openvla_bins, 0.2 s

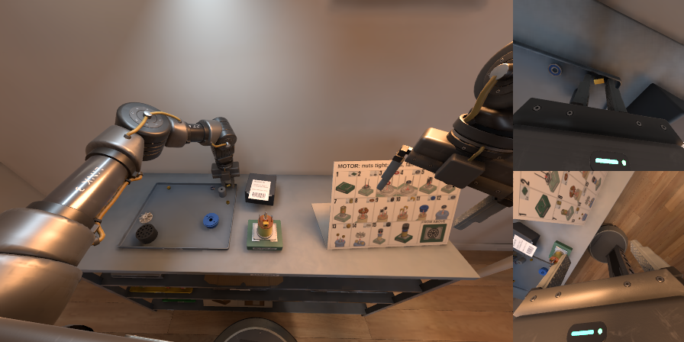R 299 54 315, 0 74 68, 70 48 -53, 110. L -127 66 775, 0 74 67, 99 -8 8, 28. Base. Camera 592, 0 -74 -67

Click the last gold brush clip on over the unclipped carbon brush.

128 128 128 128 128 128 255 128 128 128 128 128 128 0 128 128 128
